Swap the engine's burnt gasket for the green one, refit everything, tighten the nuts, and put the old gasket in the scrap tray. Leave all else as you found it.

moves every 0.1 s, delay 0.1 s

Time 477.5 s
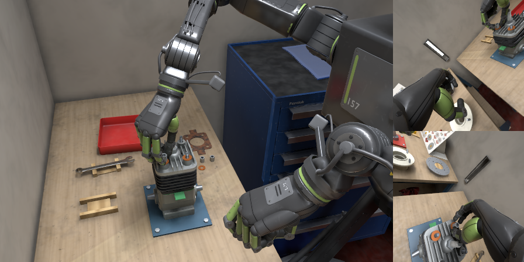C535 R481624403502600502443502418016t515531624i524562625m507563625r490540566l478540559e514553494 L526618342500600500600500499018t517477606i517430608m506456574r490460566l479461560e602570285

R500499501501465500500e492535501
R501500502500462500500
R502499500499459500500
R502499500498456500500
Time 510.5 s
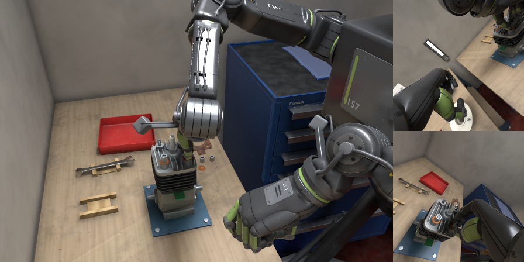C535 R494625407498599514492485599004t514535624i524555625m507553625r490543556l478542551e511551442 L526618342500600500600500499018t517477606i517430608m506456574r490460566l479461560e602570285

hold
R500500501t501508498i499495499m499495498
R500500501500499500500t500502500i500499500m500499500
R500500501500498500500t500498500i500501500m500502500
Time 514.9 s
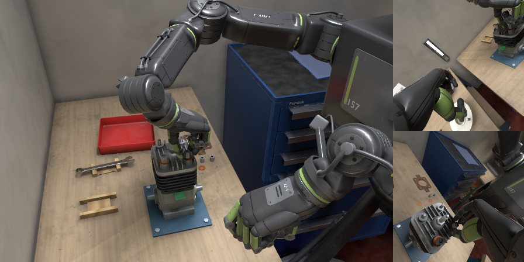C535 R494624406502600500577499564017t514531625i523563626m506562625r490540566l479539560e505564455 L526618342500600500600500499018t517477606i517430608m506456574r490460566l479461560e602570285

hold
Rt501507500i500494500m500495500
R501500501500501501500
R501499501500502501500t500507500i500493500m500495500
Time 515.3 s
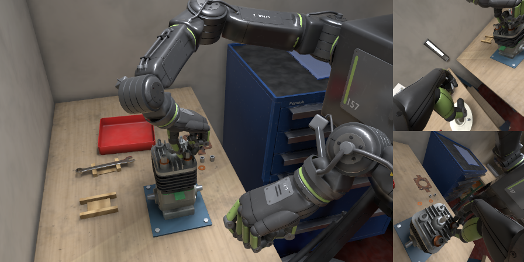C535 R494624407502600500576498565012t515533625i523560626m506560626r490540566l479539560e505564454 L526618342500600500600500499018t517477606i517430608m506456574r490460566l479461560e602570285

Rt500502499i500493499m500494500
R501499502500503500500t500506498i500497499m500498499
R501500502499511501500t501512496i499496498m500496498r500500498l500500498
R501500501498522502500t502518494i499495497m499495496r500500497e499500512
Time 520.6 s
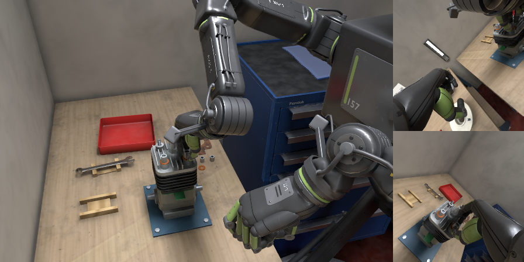C535 R494625407488598515444481581018t515530624i524563625m506563625r490541561l478540555e512547444 L526618342500600500600500499018t517477606i517430608m506456574r490460566l479461560e602570285

R502499503501444501500r500500502
R502499503500443499500r500500502l500500502e499497560
R500499504499444498500m500501501r500498503l501499503
R499499504499445497500
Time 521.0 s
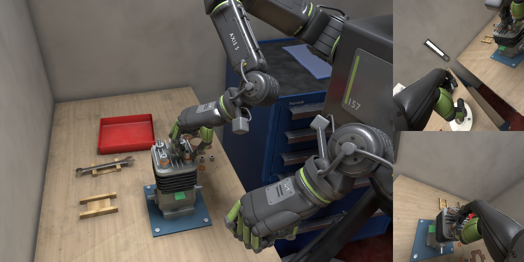C535 R495625407479598502403479509017t515531624i524562625m506562625r490541564l478540557e512542462 L526618342500600500600500499018t517477606i517430608m506456574r490460566l479461560e602570285

R499499503501447496500r500499501l500500501e517510577
R499499502502453496500
R499498501502460496500e519499537
R499499500502465496500
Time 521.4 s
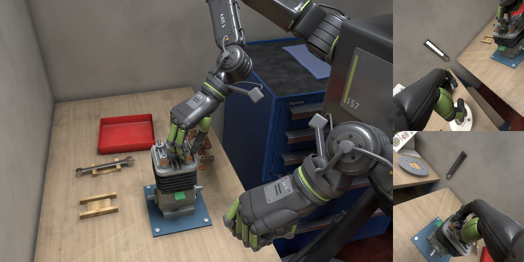C535 R494625408488599491422485439017t515531624i524562625m506563625r490540566l478539559e518545494 L526617342500600500600500499018t517477606i517430608m506456574r490460566l479461560e602570285

R498498500502471497500l501500501e510491507
R498498500502478498500r500500501
R499499500502481499500
R500499500502482499500e497506502
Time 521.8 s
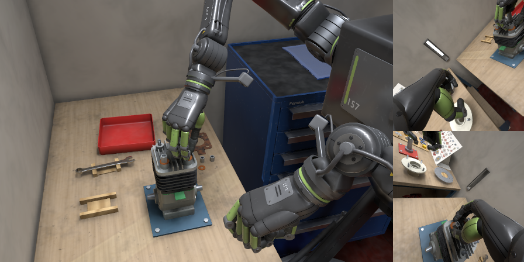C535 R494624408495599491449490415017t515531624i524562625m506563625r490540566l479539560e523542498 L526618342500600500600500499018t517477606i517430608m506456574r490460566l479461560e602570285

R500499500502483499500e494517507
R500499500502482499500
R501499500503479500500e490537511
R501499500504472500500e486545505
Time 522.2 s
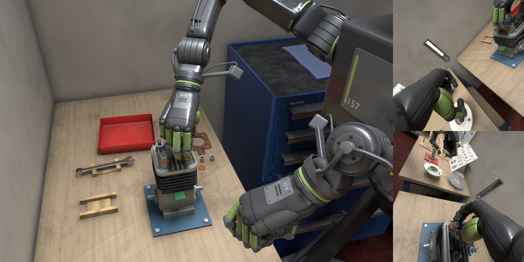C535 R493624407498600494477493403017t515531624i524562625m506563625r490540566l479539560e521548501 L526618342500600500600500499018t517477606i517430608m506456574r490460566l479461560e602570285

R501499501504466500500e485541497
R501499500504460500500
R501499499504452501500
R502499498504446502500
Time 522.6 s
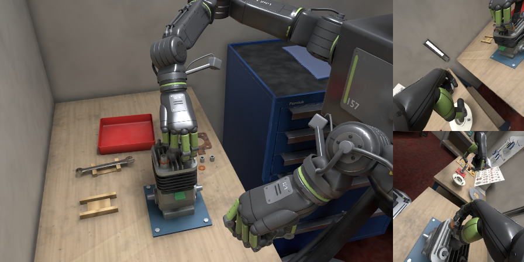C535 R493624408499600499522499402017t515531624i524562625m506563625r490540566l479539560e514564499 L526618342500600500600500499018t517477606i517430608m506456574r490460566l479461560e602570285

R503499499503443503500e481505455
R502498500502443502500
R502498500501443501500e487503452
R501500501500443499500e491498451
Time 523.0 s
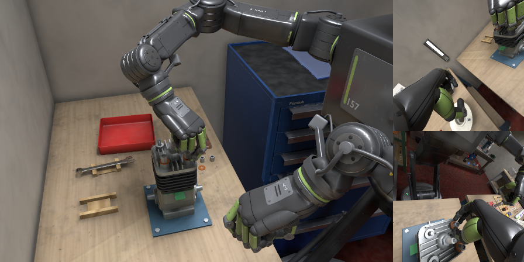C535 R494624407495600500592505461017t515531624i524562625m506563625r490540566l479539560e506568481 L526618342500600500600500499018t517477606i517430608m506456574r490460566l479461560e602570285

R500499502501443498500
R500499501502446497500e498498457
R500499501502457497500
R500499501502471498500e502493478
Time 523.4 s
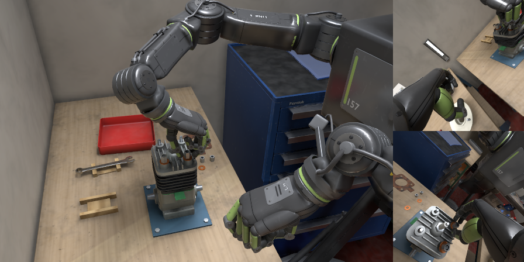C535 R494624407500600498591501540017t515531624i524562625m506563625r490540566l479539560e504567462 L526617342500600500600500499018t517477606i517430608m506456574r490460566l479461560e602570285

R500499501501486499500
hold
hold
R501500502t500502500i500499500m500497500
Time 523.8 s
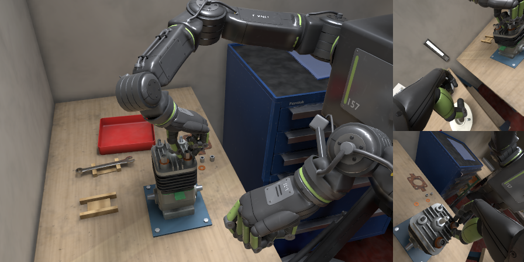C535 R494624407502600499582499557017t515531624i524562625m506563625r490540566l479539560e504566456 L526618342500600500600500499018t517477606i517430608m506456574r490460566l479461560e602570285

R501500502500501501500t500504500i500497500m500495500
R501499501500502501500m500495500
R501499501500504501500t500504500i500496500m500495499
R501499501499513501500t500504500i500496500m500494499
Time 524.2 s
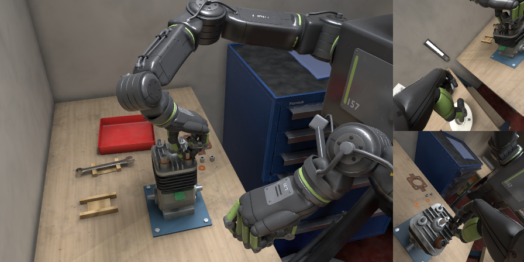C535 R494624407501600499584500555010t515534624i524560625m506558626r490540566l479539560e504566457 L526618342500600500600500499018t517477606i517430608m506456574r490460566l479461560e602570285

R501499502499524502500t500499500m500499500
R501499502499538504500t500501500i500501500e501498526
R501500502499550504500t501507498i499499499m500498498r500500499l500500499
R501499501499555503500t502513496i499497499m500494497r500500497l500500497e505497542
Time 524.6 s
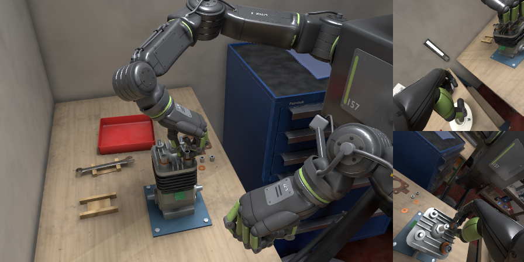C535 R494624407496600499599504513009t514533625i524558625m506557626r490540566l479539560e504566464 L526618342500600500600500499018t517477606i517430608m506456574r490460566l479461560e602570285

R501499501500556502500t502515495i499494498m499492496
R501499501499556500500r500500497e511495544
R500498501498556499500t502513496m499491496r500500497l501500498
R500498501497556499500r500500497l501501498e518493544
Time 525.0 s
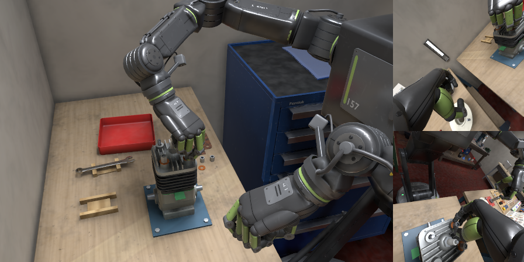C535 R493624407496600502575504434004t514537624i524557625m506556625r490540563l479540557e507564483 L526618342500600500600500499018t517477606i517430608m506456574r490460566l479461560e602570284

R501498501495554499500t503512496i499495498m500494497r500500497l501501498
R501498501494547499500i498494498r500500497l500500498e519488531
R501498501495538499500
R501498501496534500500i498493498m500494498r500501497l500500498
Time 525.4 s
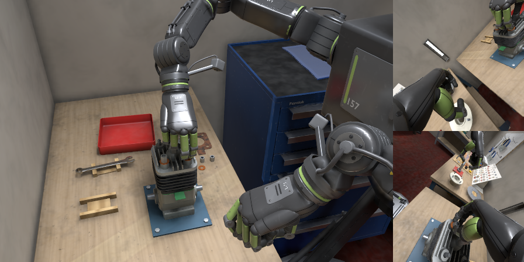C535 R493624407499600498516498401004t515537624i524557625m506555624r490540560l479540555e515560500 L526618342500600500600500499018t517477606i517430608m506456574r490460566l479461560e602570284

R501499500496530501500e512473504
R501499500496525501500
R502499500497522501500t501511497m500495498r500501499l500501498e506484498
R502499500498522501500t501507498i499495498m500497498e501503504
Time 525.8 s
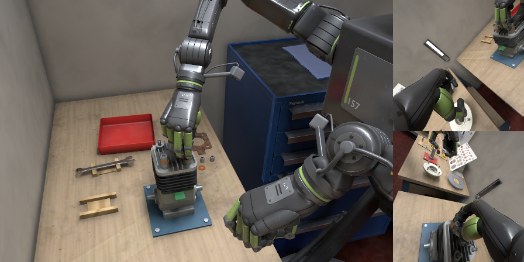C535 R493624408497600492468491405004t515537624i523557625m506555625r490541558l479540553e521550502 L526617342500600500600500499018t517477606i517430608m506456574r490460566l479461560e602570285

R501499500497522501500t501508498i499495498r499501499e498517508
R502499500497526502500t502510497i499494498m500496498r499501499l500501499e494527508
R502499501497533503500t502512496m500495498e488535499
R501499500496539504500t503512496i499493497m500494497r500502499e482528485
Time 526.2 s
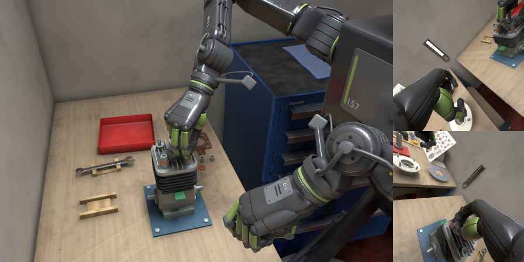C535 R494624408492599491437488423004t514537624i524557625m506555625r490542556l478542551e520555505 L526618342500600500600500499018t517477606i517430608m506456574r490460566l479461560e602570285

R501499499497545505500i498491497m500493497
R500499499498550505500
R500499498498554505500e474491424
R500499498500556504500e482485417
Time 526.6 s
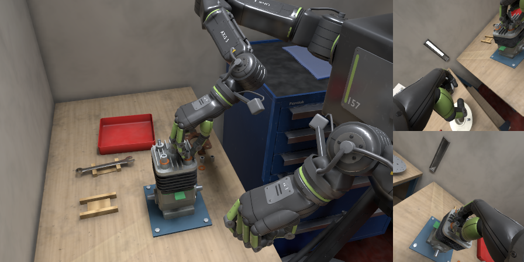C535 R495625407482598495403481482003t515537624i524557625m506554625r490543556l478542551e510562490 L526618342500600500600500499018t517477606i517430608m506456574r490460566l479461560e602569285

R499499498501556502500e496475417
R499499499501556501500e509465423
R498498500501557500500e516467435
R497498501499557498500e511489454
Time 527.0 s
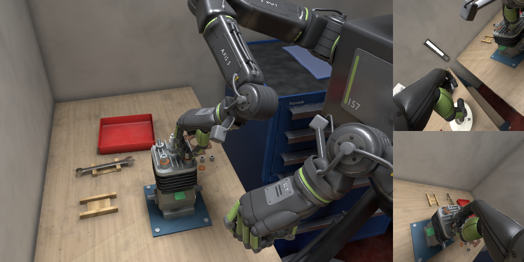C535 R495625407483598512423479560003t514536624i524556625m506554625r490543556l478542551e508552456 L526618342500600500600500499018t517477606i517430608m506456574r490460566l479461560e602570285

R498498502497550498500
R498498502497538499500
R499498503498524499500
hold
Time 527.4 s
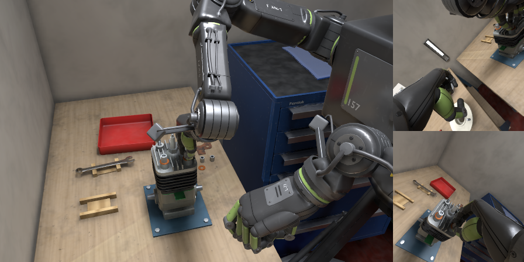C535 R494625406495599516475484596003t514536624i524556625m506554625r490543556l478542551e510551443 L526618342500600500600500499018t517477606i517430608m506456574r490460566l479461560e602570285

hold
Rt504514496m500495498
Rt504513496i498494497
Rt502506498i499497499m500498499
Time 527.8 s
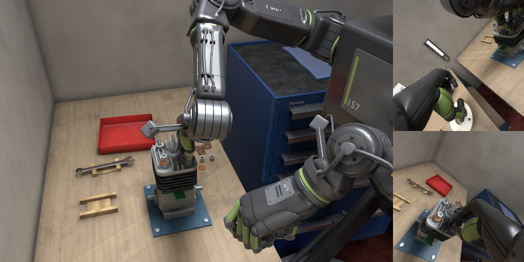C535 R494625406496599515479484597004t514536624i524556625m506554625r490543556l478542551e510552443 L526618342500600500600500499018t517477606i517430608m506456574r490460566l479461560e602570285

R500499502t499500500i500501500m500501500
R500499502500499500500t500498500i500502500m500503500
R500499502500498500500t500496500i500504500m500505500
R500499502501492499500t500496500i500504500m500505500
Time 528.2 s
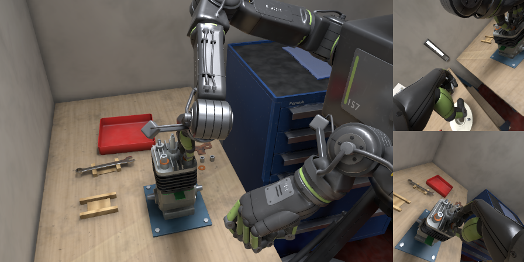C535 R494625406495599515478484596008t514534624i524558625m506556625r490543556l478542551e510552443 L526618342500600500600500499018t517477606i517430608m506456574r490460566l479461560e602570285

R501499501502482500500
R502499501502468501500e504486506
R503499502502456501500t501500500i500501500m500503500r500499502l500499501
R503499503502450501500i500501500r500498506l501498505
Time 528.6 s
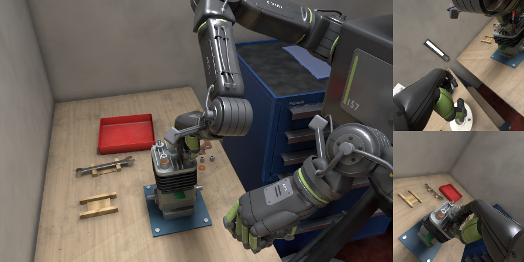C535 R494625407488598515445481581015t514531624i524561625m506560625r490543556l478542551e511549445 L526618342500600500600500499018t517477606i517430608m506456574r490460566l479461560e602570285

R503500503501447501500r500499504l500498504e503484534
R502499503500447500500i500501500r500497504l501497504
R500499503500447499500r500499505l501499504e500503566
R499500503500448497500m501502500
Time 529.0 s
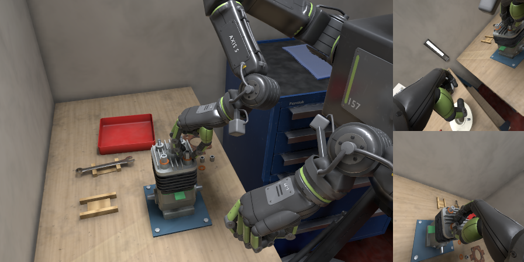C535 R495625407479598503404479516016t514531624i524562625m506562625r490541561l478539555e512542460 L526617342500600500600500499018t517477606i517430608m506456574r490460566l479461560e602570285

R499499504500448496500l500501503
R499498503501449495500r500500502e522509571
R499499502502452495500l500500501e523501550
R499499501502458496500
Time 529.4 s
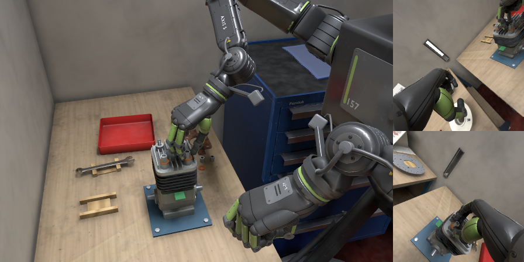C535 R494625408486599493415484450017t514531624i524562625m507563625r490540565l479539559e517546492 L526618342500600500600500499018t517477606i517430608m506456574r490460566l479461560e602570285

R498498500501470497500
R497498499501480498500e505490499
R499498499502483499500
R500499500502483499500e499503501
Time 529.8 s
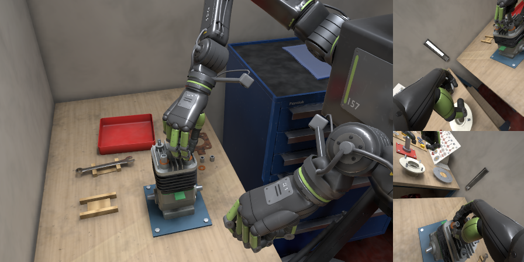C535 R494624407495599491450489414017t515531624i524562625m507563625r490540566l479539559e522542499 L526618342500600500600500499018t517477606i517430608m506456574r490460566l479461560e602570285

R499498501502483499500e496511504
R500499500502481499500e493524509
R501499500503476500500e489538511
R501500500504472500500e487543507
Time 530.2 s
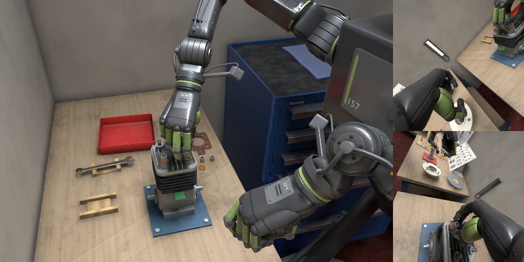C535 R493624407498600493476493403017t515531624i524562625m507563625r490540566l479539559e521547501 L526618342500600500600500499018t517477606i517430608m506456574r490460566l479461560e602570285

R500498500504471500500e487537500
R501499500504466500500e484533488
R502499499505456501500
R502499499504449502500
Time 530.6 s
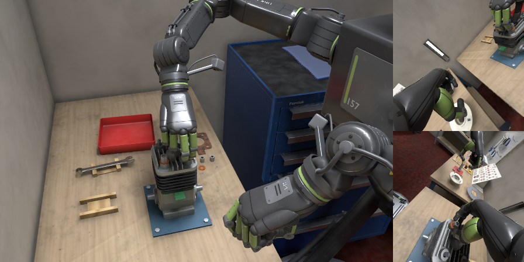C535 R493624408499600499524500403017t515531624i524563625m507563625r490540566l479539559e515564500 L526617342500600500600500499018t517477606i517430608m506456574r490460566l479461560e602570285

R502498499503446502500
R502499500502446502500
R502499500501447501500e486502454
R502499501501447500500
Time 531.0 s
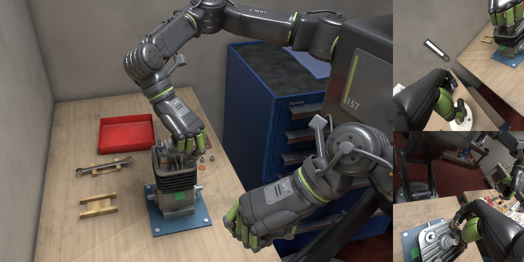C535 R493624407495600501587504450017t515531624i524563625m507563625r490540566l479539559e507569484 L526618342500600500600500499018t517477606i517430608m506456574r490460566l479461560e602570285

R501499501501447499500e493496454
R500499501501447498500
R499499501501447497500e499492458
R500500501503452496500e502488462
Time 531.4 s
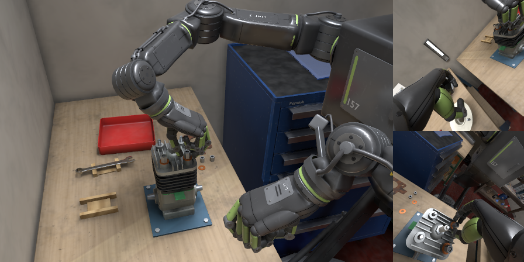C535 R494625407498600497596502528017t515531624i524563625m507563625r490540566l479539559e504569466 L526618342500600500600500499018t517477606i517430608m506456574r490460566l479461560e602570285

R500498501503463497500e504484470
R500499501502477499500
R500499502501491500500
hold
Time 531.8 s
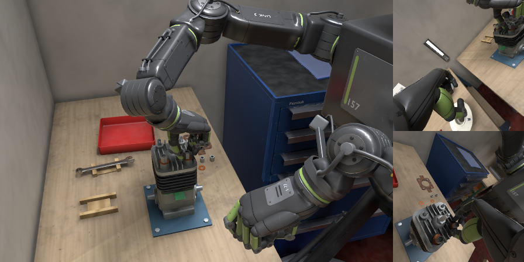C535 R494625406502600501572498569017t515531624i524563625m507563625r490540566l479539559e505563453 L526618342500600500600500499018t517477606i517430608m506456574r490460566l479461560e602570285

R500499502500500500500
hold
hold
Rt500505500i500496500m500496500
R501500500500501501500
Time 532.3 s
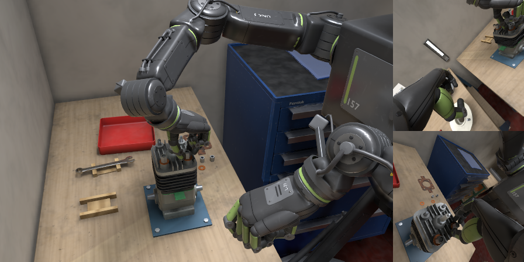C535 R494625407502600501572497570017t515531624i524562625m507563625r490540566l479539559e505563453 L526618342500600500600500499018t517477606i517430608m506456574r490460566l479461560e602570285

R501499501500502501500t500505500i500496500m500496500
R501499501500504500500t500505500i500495500m500495500e501497499
R501499502499513501500t501500500
R502499502498524503500i500495500m499500500
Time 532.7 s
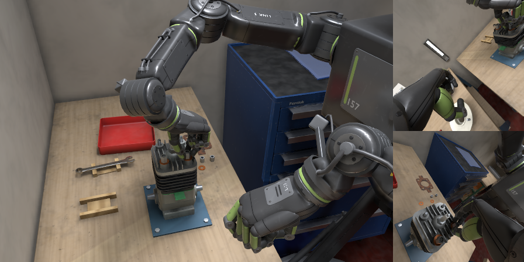C535 R494625406502600501576498565008t515535625i524557626m507558626r490540566l479539559e505563453 L526618342500600500600500499018t517477606i517430608m506456574r490460566l479461560e602570285

R502500502497538504500t501506498i499498499m499498499e499500526
R501500502498549504500t501514496i499497498m499496498r500500497l500500498
R501499501499553504500t501513496m500496498l501500497e502499538
R502499501499554503500t502510497r500500497
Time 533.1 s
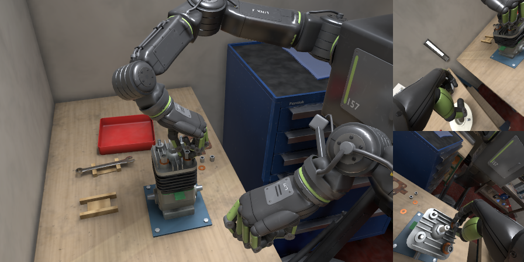C535 R494625407496600499600504509005t514536624i524556625m506557625r490540565l479539558e505563464 L526618342500600500600500499018t517477606i517430608m506456574r490460566l479461560e602570285

R502499500499555501500t502510497i499495499m500496498r500500497l501501497e508496543
R502498500499555500500t502512496i499495498m500495498r500500497
R501498501499554499500t502514496i498494498l500500498e514493541
R500499501497554498500t502515495i498494498m500494498r500500497l500500498
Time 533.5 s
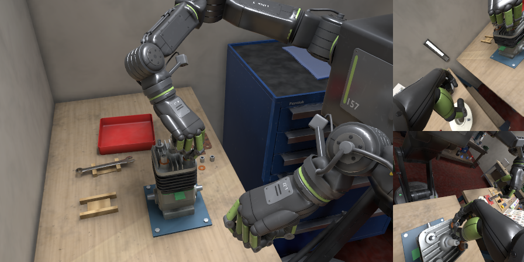C535 R493624407496600502573505432005t514536624i524556625m506557625r490540561l479540555e508561483 L526618342500600500600500499018t517477606i517430608m506456574r490460566l479461560e602570284

R501499501496551498500t503516495i498493498m500493497l500500498
R501499501495547499500t502516494i498492497r500501497l500501498
R501499500495538500500l500501498
R501499500496527500500m499492496
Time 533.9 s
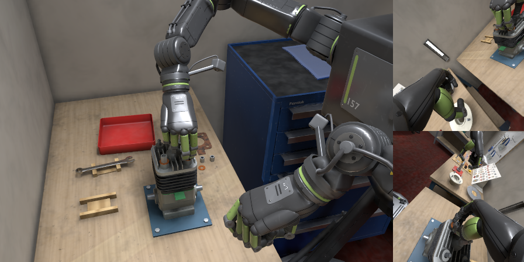C535 R493624408499600497508497400004t515538624i524557625m506557625r490541558l479540553e516557499 L526617342500600500600500499018t517477606i517430608m506456574r490460566l479461560e602570285

R501499499497520500500r499501499l500501499
R500499499498518500500
R500498499498518501500e507473491
R500498500498518501500m500494497r500501499e508470489
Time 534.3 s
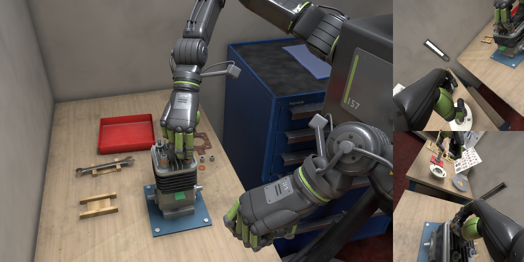C535 R494624408498600493477493403004t515538624i524556625m505556624r490541557l478541551e520551502 L526618342500600500600500499018t517477606i517430608m506456574r490460566l479461560e602570285

R500499500498518501500e505482493
R501499500498518501500e501500502
R501499500498518502500
R500499500498518502500e494524510
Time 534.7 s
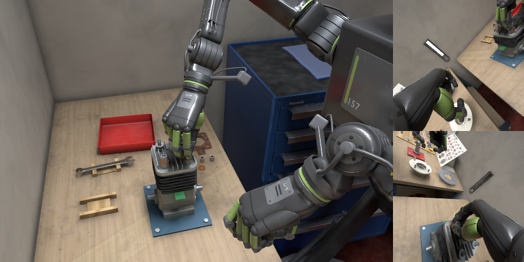C535 R494624408495599491453490412003t515538624i523557625m505556625r490542556l478542551e522544500 L526618342500600500600500499018t517477606i517430608m506456574r490460566l479461560e602570285

R500499500498518502500e493526508
R500499500498518502500e493523504
R500499500498523502500
R500499500498534503500
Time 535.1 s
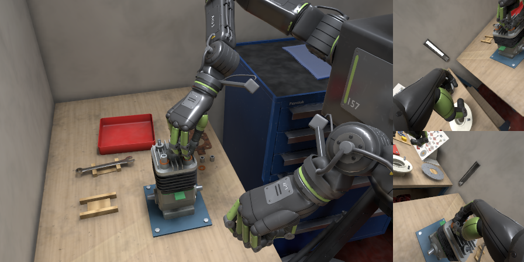C535 R494625408491599490431486429003t515538624i524557625m505556625r490542556l478542551e520554503 L526618342500600500600500499018t517477606i517430608m506456574r490460566l479461560e602570285

R500499499498543505500
R500499499498549505500e474495437
R499499499499553505500e478492422
R499499498501555504500e485494419
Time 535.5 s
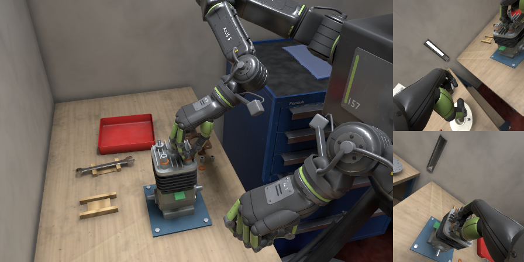C535 R495625407481598496403481486004t515538624i524557625m505556624r490542556l478542551e511554486 L526617342500600500600500499018t517477606i517430608m506456574r490460566l479461560e602570285

R499499499502556502500e494497426
R498499500501556500500e505487434
R498499501500556499500e511483444
R498498503499556499500
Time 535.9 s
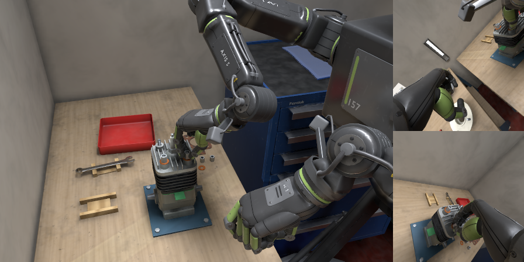C535 R495625406483598510418480554004t513537624i523556625m505557625r490542556l478542551e509551455 L526618342500600500600500499018t517477606i517430608m506456574r490460566l479461560e602570285

R498498504497555498500e501509476
R499498504497545498500t508515495m500491495r500501499e500508486
R500498503497533499500e501503491
R500499502498519499500t511517495m500491496
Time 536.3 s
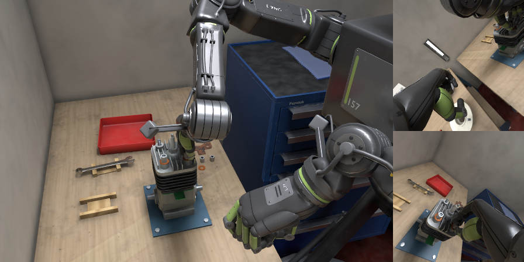C535 R494625406496599515479485597004t508537623i523554624m506558625r490542556l478542551e510552443 L526618342500600500600500499018t517477606i517430608m506456574r490460566l479461560e602569285

R501498502
Rt508517494m500493497
hold
Rt504513495i499496498m500494497
R501499503500501499500t502505499i500498500m500497499e502497497
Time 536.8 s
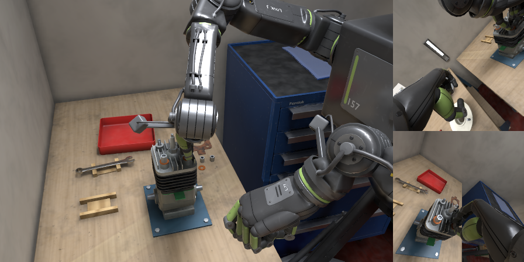C535 R494625406498599513496486599003t510537624i523554624m506557625r490543556l478542551e510552442 L526618342500600500600500499018t517477606i517430608m506456574r490460566l479461560e602570285

Rt500499500i500501500m500501500e503496497
Rt501497500i500504500m500503500
Rt501496500i500506500m500505500
Rt503485500i501516500m500516500r500499502l500499503
